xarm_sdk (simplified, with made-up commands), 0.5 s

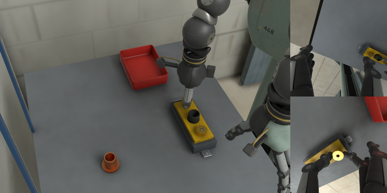R 441 -77 69, 1 0 -100, -78 -62 0, 21, tips 0 -22 144, 23 79 145, 0 17 145, -23 79 145. L 523 200 183, 0 0 -100, 0 -100 0, 126, tips 0 76 145, 23 -74 147, 0 -74 147, -23 -74 147. Base. Camera 958 329 785, -44 -50 -74, -76 65 2
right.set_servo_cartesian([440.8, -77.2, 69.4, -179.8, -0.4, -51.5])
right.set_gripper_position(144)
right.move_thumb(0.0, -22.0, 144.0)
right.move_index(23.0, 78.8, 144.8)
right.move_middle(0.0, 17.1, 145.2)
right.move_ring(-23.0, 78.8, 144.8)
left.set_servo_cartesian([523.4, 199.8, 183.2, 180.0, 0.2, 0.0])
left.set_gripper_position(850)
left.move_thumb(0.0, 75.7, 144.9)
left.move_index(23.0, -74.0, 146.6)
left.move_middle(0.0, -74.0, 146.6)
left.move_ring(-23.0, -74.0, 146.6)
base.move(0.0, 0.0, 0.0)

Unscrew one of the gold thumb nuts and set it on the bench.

right.set_servo_cartesian([409.1, -39.8, 84.9, -179.7, -0.3, -57.5])
right.set_gripper_position(43)
right.move_thumb(0.0, -5.0, 138.0)
right.move_index(23.0, 77.9, 144.7)
right.move_middle(0.0, -9.9, 132.2)
right.move_ring(-23.0, 78.0, 144.7)
left.set_servo_cartesian([523.2, 199.8, 183.3, 180.0, 0.1, 0.0])
base.move(0.1, -0.2, 0.0)
